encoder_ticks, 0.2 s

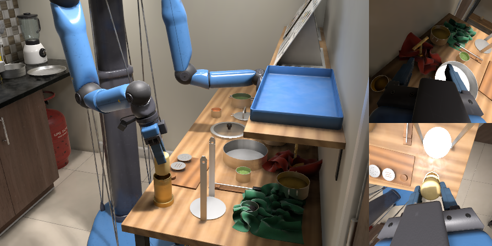R joints -12 7 104 12 -102 -46, 492 -86 180, 12 22 -97, 87 -48 0, 47. L joints 53 1 93 53 -78 -77, 470 443 162, 77 -28 -58, -34 -94 -1, 78. Torso joints 765. Base. Camera 1388 -537 740, -78 47 -41, 53 85 -2
1916,2131,3235,2179,893,1523,47,2649,2058,3106,2647,1159,1173,78,765,0,0,2048

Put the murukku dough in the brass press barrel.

1916,2122,3229,2179,915,1525,42,2649,2058,3106,2647,1159,1172,78,765,0,0,2048
